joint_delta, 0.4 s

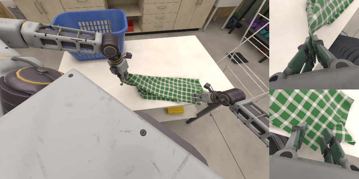R joints 56 41 -80 94 -120 50 7, 617 -86 48, 33 36 -87, 74 -67 -1, 46. L joints 53 99 -68 143 79 -67 49, 356 335 193, 14 -9 -99, 5 -99 10, 3. Torso joints 441. Camera 80 44 693, 42 33 -85, 61 -79 0

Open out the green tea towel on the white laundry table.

R492494497488493489498500 L500501500500500501500503
